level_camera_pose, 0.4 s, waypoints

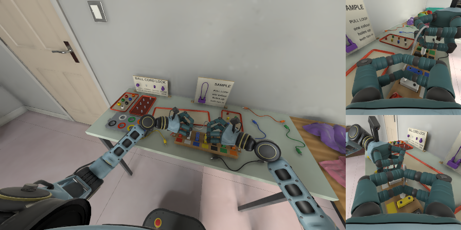R 148 403 327, -73 24 64, 66 0 75, 0, tips 19 -5 109, 19 7 109, -19 4 109, -19 -7 108. L 101 427 361, 96 24 16, 16 0 -99, 0, tips 19 3 109, 19 -6 111, -19 -5 110, -19 6 110. Base. Camera 513, 0 71 70, 100 0 0
R537601332427524564566500575000t500500500i500500500m500500500r500500500 L525607340596524516516500401000t500500500i500500500m500500500r500500500 B500500500

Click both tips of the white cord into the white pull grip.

Rt500507495i500490493m500491493r500509493 L526608340596524516516500401000t500486488i500521479m500520480r500480480
